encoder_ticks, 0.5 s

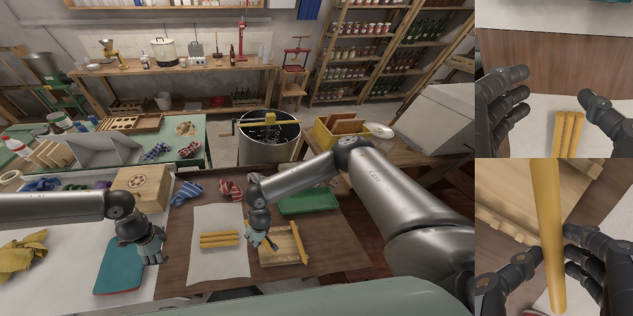R joints 78 22 -120 115 -68 -27 58, 352 -124 84, 5 -10 -99, -55 83 -11, 18, tips 0 -19 145, 23 17 147, 0 17 147, -23 17 147. L joints 88 56 -126 129 -60 -23 -23, 332 265 133, 0 0 -100, 100 -1 0, 49, tips 0 34 145, 23 -33 147, 0 -33 147, -23 -33 147. Torso joints 889. Base. Camera 135 -7 816, 68 -8 -73, -11 -99 0
2935,2303,682,3354,1272,1738,2711,18,0,-19,145,23,17,147,0,17,147,-23,17,147,3053,2684,620,3516,1361,1783,1785,49,0,34,145,23,-33,147,0,-33,147,-23,-33,147,889,0,0,2048

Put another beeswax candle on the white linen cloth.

2938,2201,698,3282,1279,1780,2521,4,0,-8,141,23,11,145,0,12,145,-23,12,145,3053,2684,620,3516,1361,1784,1784,50,0,35,145,23,-33,147,0,-33,147,-23,-33,147,889,0,0,2048
